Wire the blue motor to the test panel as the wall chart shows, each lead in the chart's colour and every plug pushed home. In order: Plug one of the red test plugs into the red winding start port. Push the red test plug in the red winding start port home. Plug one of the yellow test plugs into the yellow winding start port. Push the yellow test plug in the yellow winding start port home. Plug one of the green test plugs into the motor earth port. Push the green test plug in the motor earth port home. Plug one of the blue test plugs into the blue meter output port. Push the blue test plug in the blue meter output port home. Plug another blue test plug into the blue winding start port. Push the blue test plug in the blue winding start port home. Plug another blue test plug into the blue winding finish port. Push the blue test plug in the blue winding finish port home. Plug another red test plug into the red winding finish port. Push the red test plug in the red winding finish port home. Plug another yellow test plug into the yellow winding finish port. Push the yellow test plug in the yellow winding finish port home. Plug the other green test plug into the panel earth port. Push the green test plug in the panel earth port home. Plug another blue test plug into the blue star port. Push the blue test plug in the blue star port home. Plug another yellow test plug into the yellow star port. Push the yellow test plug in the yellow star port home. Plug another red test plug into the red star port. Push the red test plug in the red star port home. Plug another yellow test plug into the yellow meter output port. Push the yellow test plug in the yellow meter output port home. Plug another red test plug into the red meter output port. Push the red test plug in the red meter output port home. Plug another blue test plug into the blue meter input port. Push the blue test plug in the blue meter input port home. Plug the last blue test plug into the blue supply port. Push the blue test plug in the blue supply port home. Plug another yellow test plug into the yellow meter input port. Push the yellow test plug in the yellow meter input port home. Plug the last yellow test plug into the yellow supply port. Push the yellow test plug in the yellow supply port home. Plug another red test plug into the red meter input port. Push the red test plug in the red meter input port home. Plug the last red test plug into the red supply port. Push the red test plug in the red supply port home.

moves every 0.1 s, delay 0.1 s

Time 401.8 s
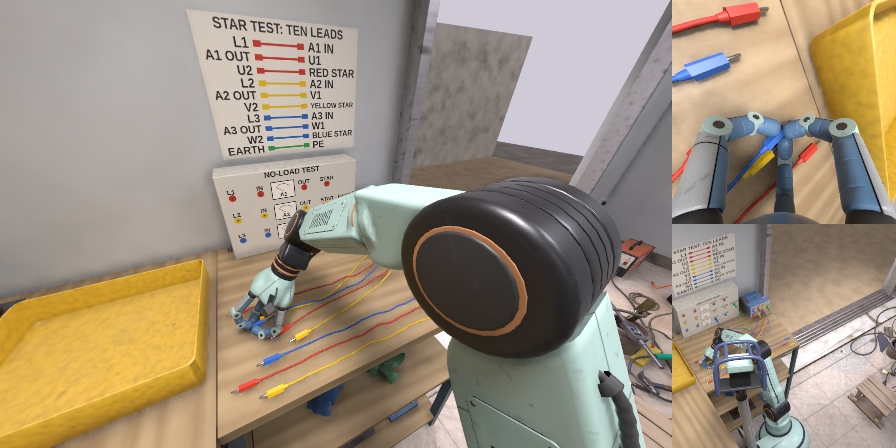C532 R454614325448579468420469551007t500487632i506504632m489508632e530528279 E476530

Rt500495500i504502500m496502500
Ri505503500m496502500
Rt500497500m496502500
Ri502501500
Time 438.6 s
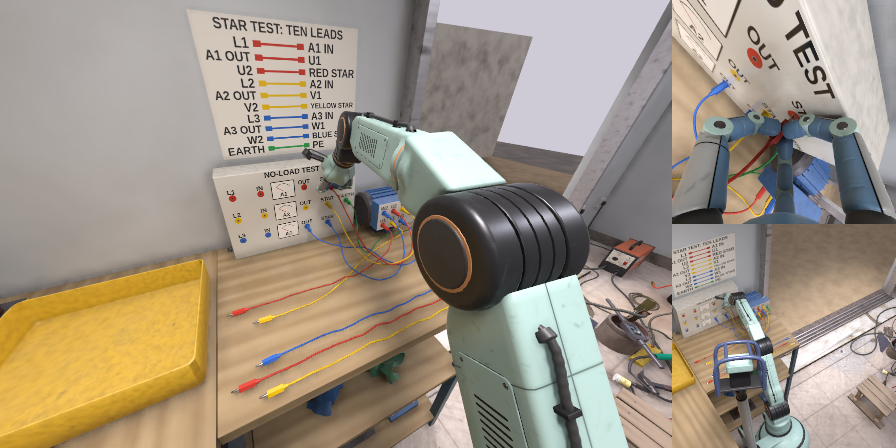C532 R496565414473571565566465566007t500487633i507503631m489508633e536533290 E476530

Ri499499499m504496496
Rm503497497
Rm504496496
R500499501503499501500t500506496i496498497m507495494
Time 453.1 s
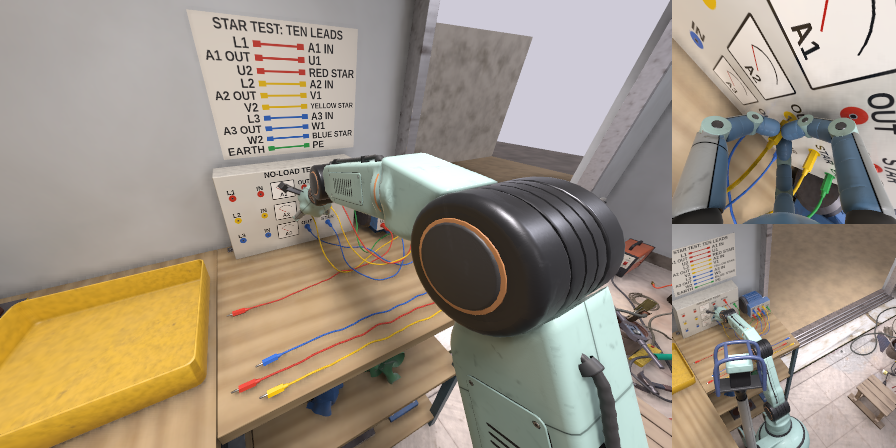C532 R479582406468561572567460563006t500486632i505502629m488507632e533529283 E476530

R498500505t500507495i498499499m509494494
Rt500508494i497499499m510493492
Rt500509494i497498499m512492491
Rt500510493i495497498m513491490
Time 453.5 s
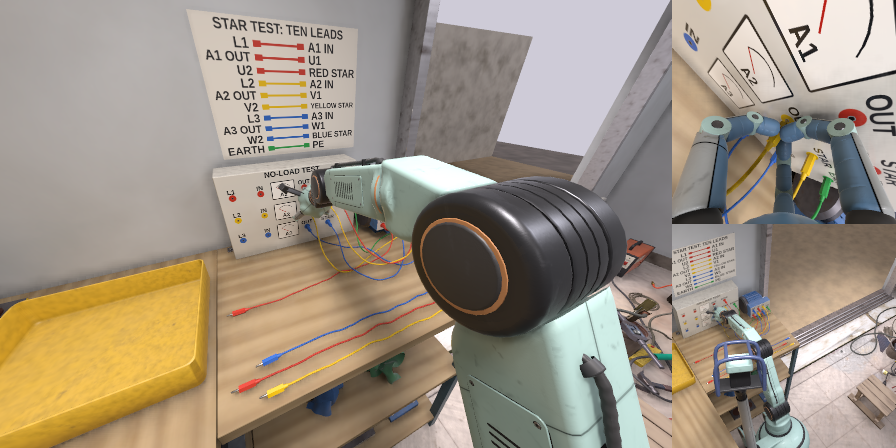C532 R478582407467558574567459562005t500486632i504502628m488507632e534529283 E476530

Rt500511492m514491488
Rt500509494i496498498m511493491
R500500500t500503498i499499499m504498497
Rt500499500i501501500m499501500
R501500499t500496500i503502500m497502500
R501500497499500499500t500495500i504502500m496502500
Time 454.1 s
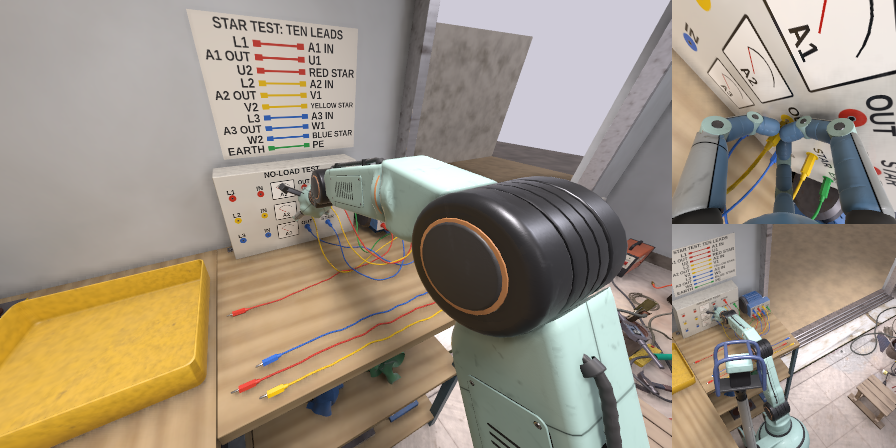C532 R478582407467558574567459562005t500486632i503502628m488507632e534529283 E476530

R502501495497500498500m497501500
R503502492495499498500t500499500i507504502m499500500
R504502491494499498500t500501500i507504503
R504502492494500497500i507504503
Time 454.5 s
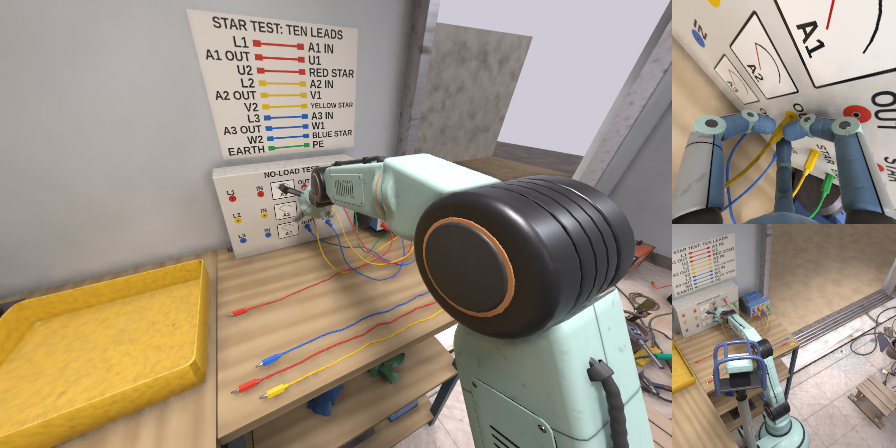C532 R479583405468562572566460564014t500481632i508504628m485509632e534529282 E476530

Ri504503503
R500501499
Ri501501501
hold
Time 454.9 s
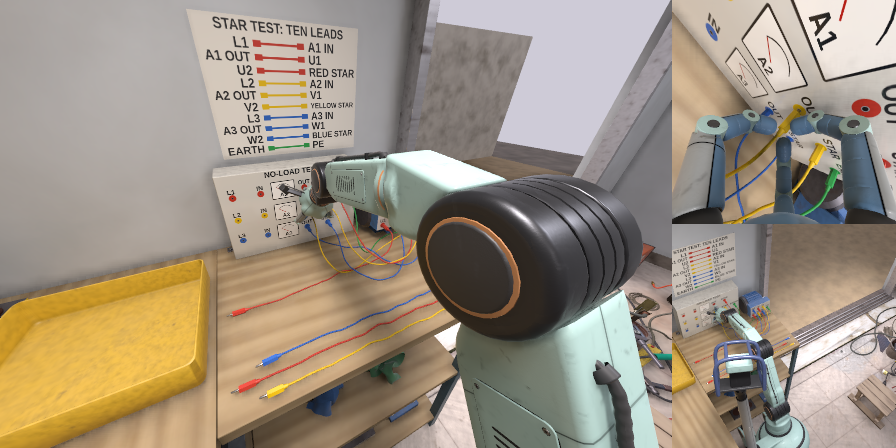C532 R480583403469566568565462566018t500483632i514508632m485508632e534528281 E476530

Rt500505500i496498500m504498500
hold
Rt500505500m504498500
Rt500504500i496498500m504498500
Rt500504500i496498500m504498500
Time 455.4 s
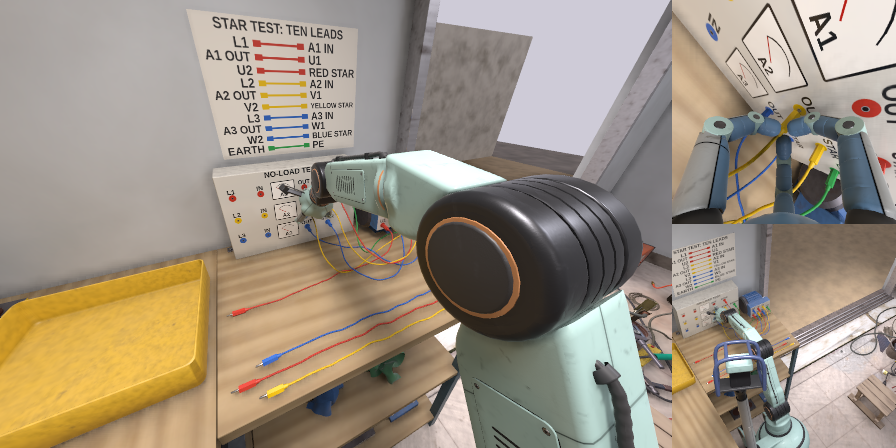C532 R480583403469566568565462566009t500488632i511506632m488506632e534528281 E476530

Rt500504500i496498500m504498500
Rt500501499i500499500m501499499
Rt500504496i495497496m506497495
Rt500507494i491494492m511494491
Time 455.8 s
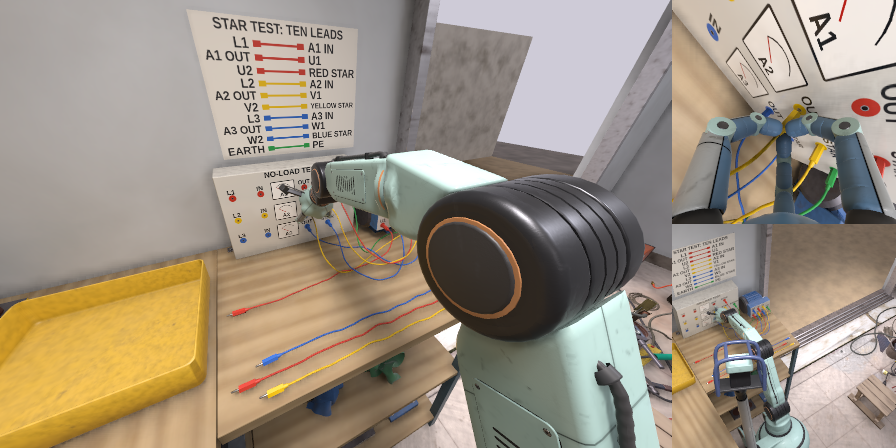C532 R480583403469566568565462566006t500489634i509505633m489506634e534528281 E476530

Rt500510492i488493490m513493489
Ri490494493
R499500502t500510493i492496495m513492490
R498500505
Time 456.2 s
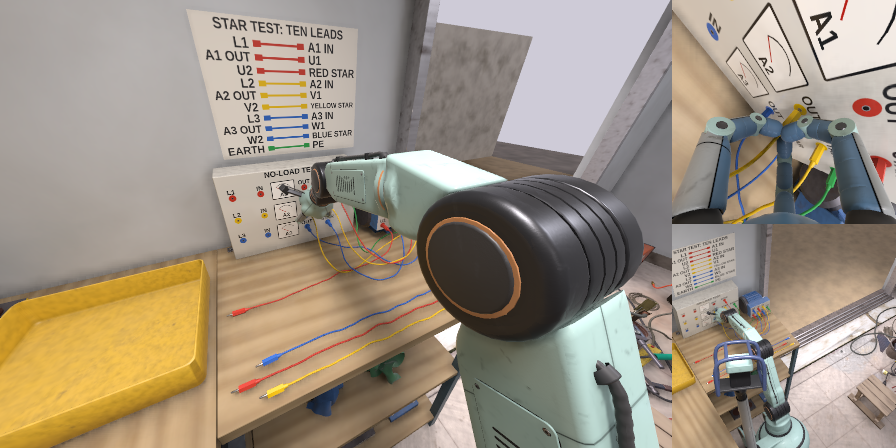C532 R480583403469566568565462566002t500489632i504502628m490506633e534528281 E476530

R497500507
R496500509
R495500510
R495501510
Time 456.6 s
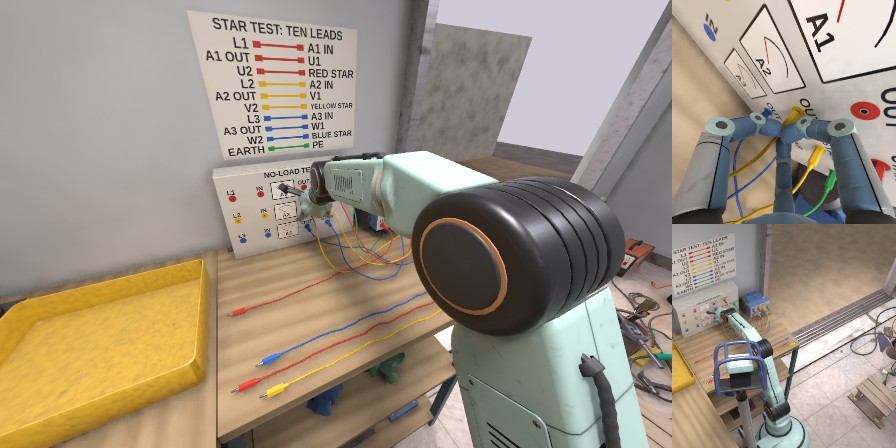C532 R480583405470567568565462566002t500489633i503502627m489506633e533529283 E476530

R497501508
hold
hold
R498501505i495497497
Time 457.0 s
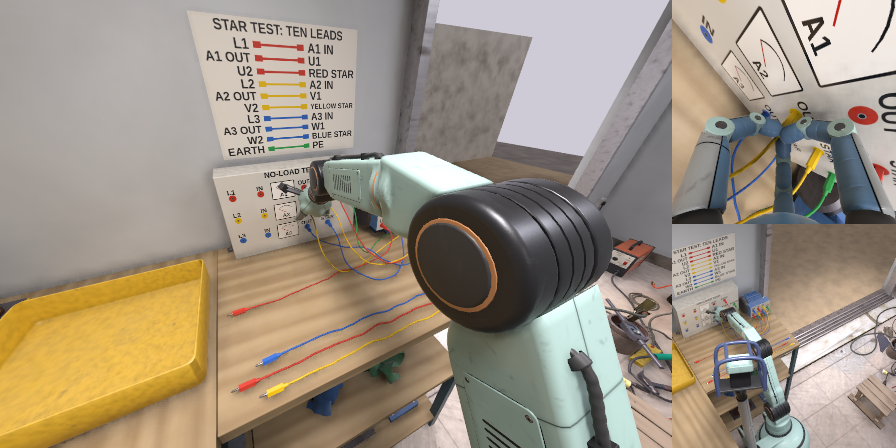C532 R479583405470567568565462566002t500489632i503502627m489505633e533530284 E476530

R498501504t500506495i499499499m510495492
R499501502t500499499i506503504m502500497
R501501499t500494500i512506505m496503499
R502501496t500493501i512507506m495504500
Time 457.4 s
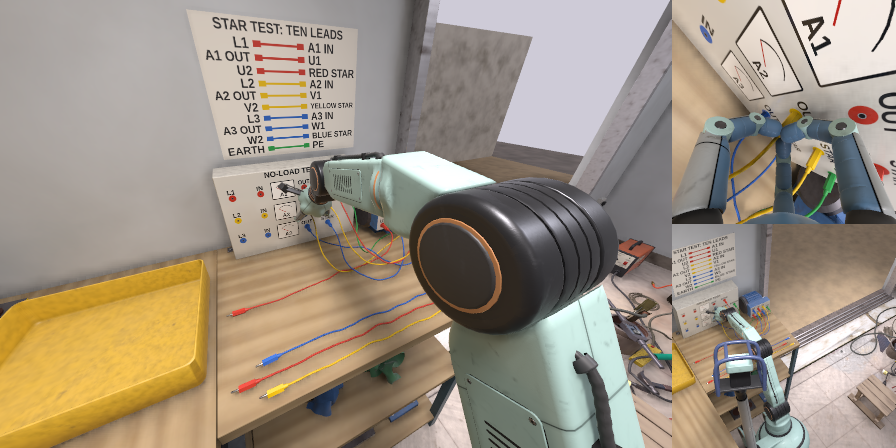C532 R480583405469566568565462566003t500488632i505503627m490506632e533530283 E476530

R502499494t500494501i512507506
R503496492500499500500t500498500i506504503
R504492488499498500500i501501500
R502490483498493499500
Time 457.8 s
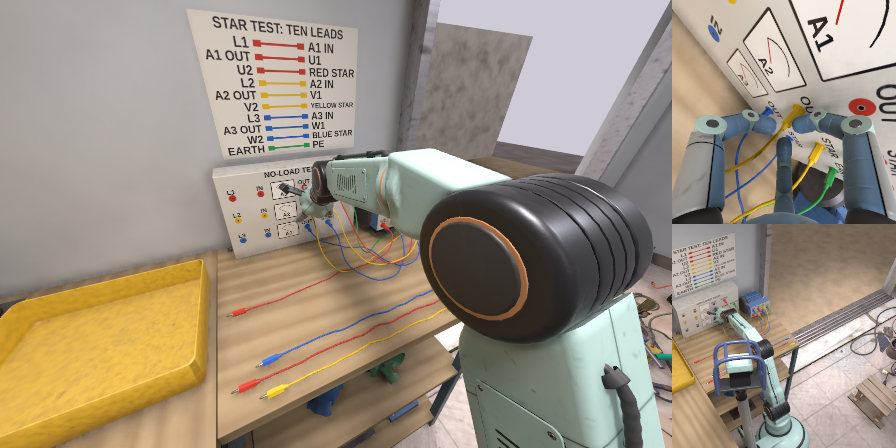C532 R481582402469566568564462567021t500482632i517510633m485509633e534528281 E476530

R497490479498488499500
R489496472498481499500
R482502465498476498500
R477508459497474498500
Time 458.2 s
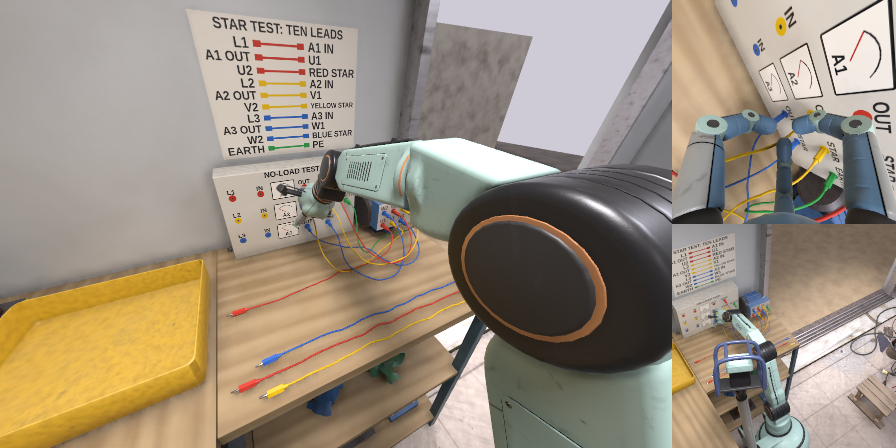C532 R478579391456569558547462580020t500482632i516509633m484509633e537525275 E476530

R473513454497474498500
R472517454497476497500
R473519454498478497500
R473521454498478498500
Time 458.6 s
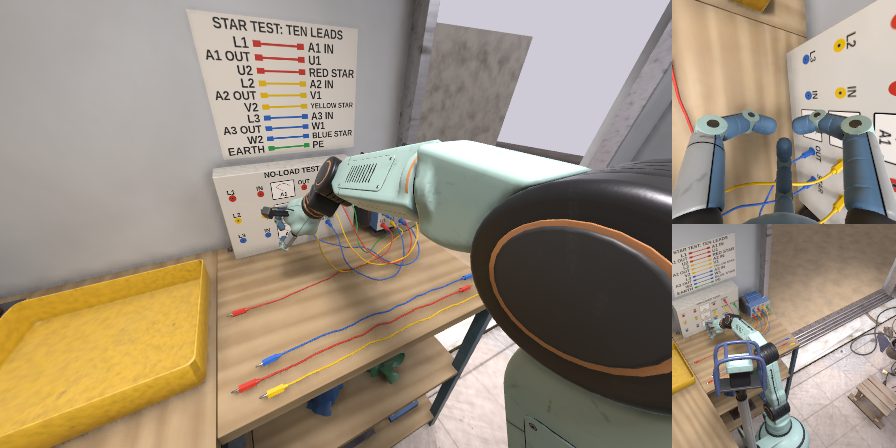C532 R466586371442573537514464592020t500482632i516509633m484509633e539523271 E476530

R474522453498478498500
R474523454498477497500
R475524455498475496500
R478523461498475496500
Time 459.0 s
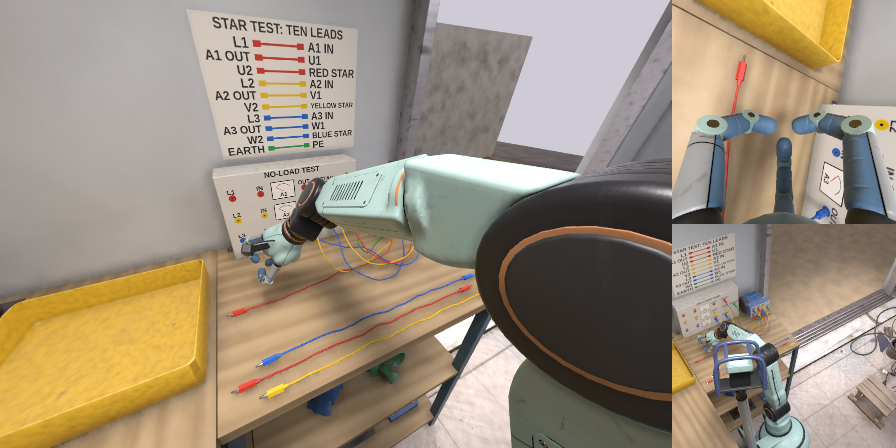C532 R454595350436576516481465592020t500482632i516509633m484509633e538522269 E476530

R481522467499475497500
R488516478499480498500
R493510487499487498500
R497505493499493499500
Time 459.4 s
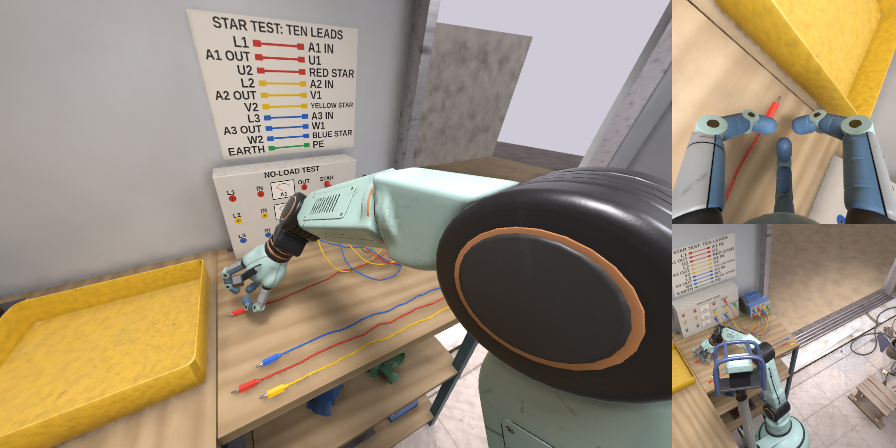C532 R448603337438579494452468581020t500482632i516509633m484509633e534525273 E476530

hold
hold
hold
R497505501500495500500
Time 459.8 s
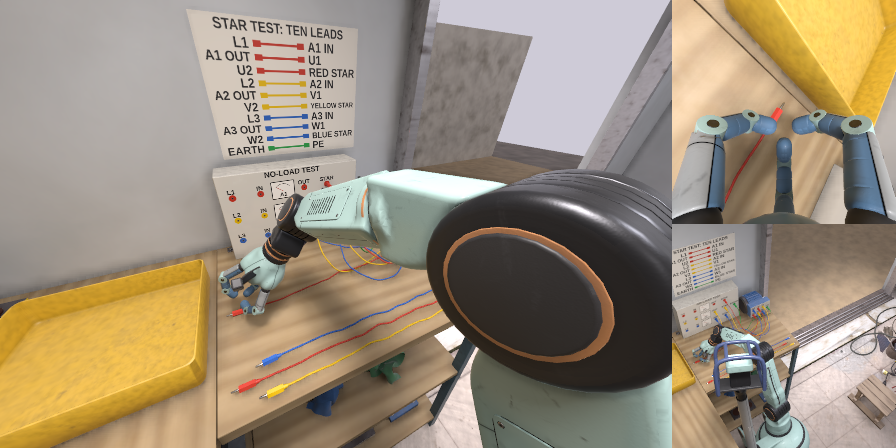C532 R447604336439579492448469580020t500482632i516509633m484509633e533525274 E476530

R494510501500489500500
R493512501500488500500
R494510500500489500500
R494509500500490500500
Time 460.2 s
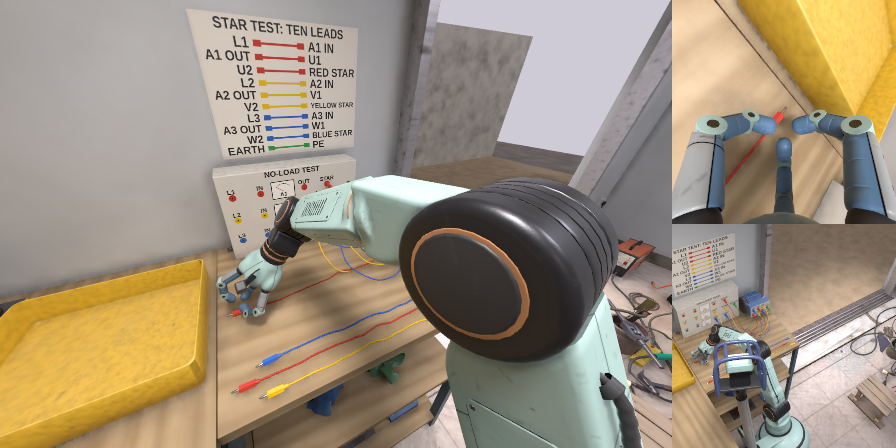C532 R445608336441579483438469572020t500482632i516509633m484509633e530528279 E476530

R494510500500491500500
R495513500500493500500
R496514499500496500500
R498511499
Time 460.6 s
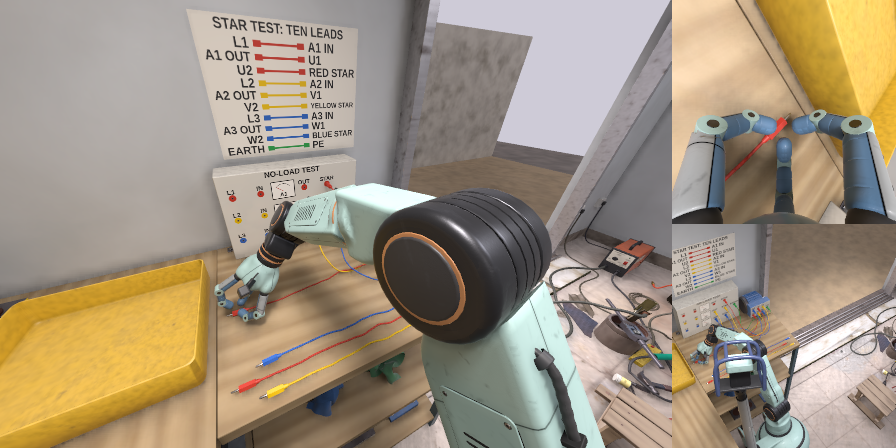C532 R443613336444579476429469563020t500482632i516509633m484509633e526532284 E476530

R499508499
R500504500
Rm500499500
Rt500499501
Rm500498500
